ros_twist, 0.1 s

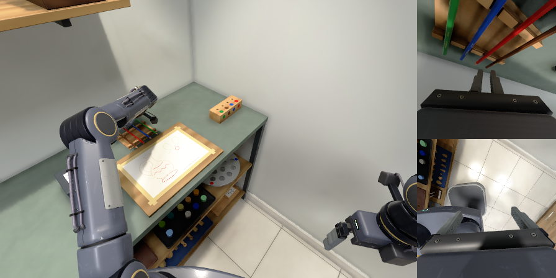R 241 -270 165, 0 0 -100, 0 -100 0, 110. L 612 527 57, -1 68 -73, -100 -3 -1, 16. Base. Camera 52 17 627, 69 14 -71, 20 -98 0

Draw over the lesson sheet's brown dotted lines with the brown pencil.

right_twist: {linear: {x: 0.000, y: 0.000, z: 0.000}, angular: {x: 0.00, y: 0.00, z: 0.00}}
right_gripper: {position: 0.110}
left_twist: {linear: {x: -0.048, y: -0.029, z: 0.012}, angular: {x: -0.49, y: 0.05, z: 0.87}}
left_gripper: {position: 0.016}
cmd_vel: {linear: {x: 0.000, y: 0.000}, angular: {z: 0.00}}
